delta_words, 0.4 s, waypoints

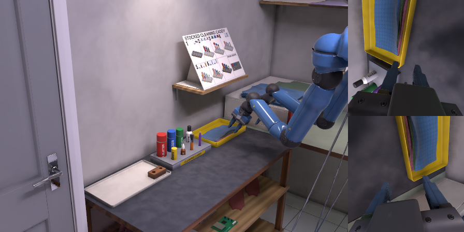R 466 818 2091, -37 87 32, -66 -49 57, 70. L 330 818 1934, -37 87 32, 67 49 -57, 34. Base. Camera 938, 0 36 93, 100 0 0

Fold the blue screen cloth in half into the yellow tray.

R right 42 up 15 near 37 tipnear 2 tipright 3 open 20 L right 42 up 15 near 36 tipnear 2 tipright 2 open 57 B500500500
